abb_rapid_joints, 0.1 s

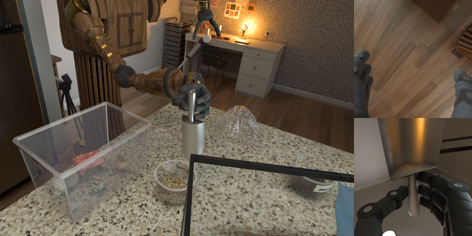R joints 45 4 62 -83 -62 -14, 784 -486 290, 44 -90 8, 90 44 5, 12, tips 0 -15 144, 23 14 146, 0 14 146, -23 16 147. L joints 10 110 131 104 -71 74, 425 372 310, 25 -5 -97, -80 -57 -18, 126, tips 0 76 145, 23 -74 147, 0 -74 147, -23 -74 147. Torso joints 788. Camera 1025 -1008 585, -41 76 -50, 85 52 8
T_ROB_R: MoveAbsJ [45.3,4.2,61.6,-82.9,-61.8,-14.1], vmax, fine, tool0;
T_ROB_R: g_MoveTo 11.6;
T_ROB_R: Set_thumb [0.0,-14.9,143.6];
T_ROB_R: Set_index [23.0,14.2,146.5];
T_ROB_R: Set_middle [0.0,14.4,146.4];
T_ROB_R: Set_ring [-23.0,15.7,146.8];
T_ROB_L: MoveAbsJ [9.7,110.2,131.2,104.5,-71.1,74.3], vmax, fine, tool0;
T_ROB_L: g_MoveTo 126.1;
T_ROB_L: Set_thumb [0.0,75.8,144.9];
T_ROB_L: Set_index [23.0,-74.1,146.5];
T_ROB_L: Set_middle [0.0,-74.1,146.5];
T_ROB_L: Set_ring [-23.0,-74.1,146.5];
Set_torso [787.6];

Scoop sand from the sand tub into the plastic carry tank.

T_ROB_R: MoveAbsJ [43.1,7.2,59.3,-88.6,-56.4,-14.6], vmax, fine, tool0;
T_ROB_R: g_MoveTo 0.2;
T_ROB_R: Set_thumb [0.0,11.2,130.5];
T_ROB_R: Set_index [23.0,-2.6,139.5];
T_ROB_R: Set_middle [0.0,-2.5,139.4];
T_ROB_R: Set_ring [-23.0,-2.2,139.7];
T_ROB_L: MoveAbsJ [10.0,109.6,131.3,104.2,-71.8,74.4], vmax, fine, tool0;
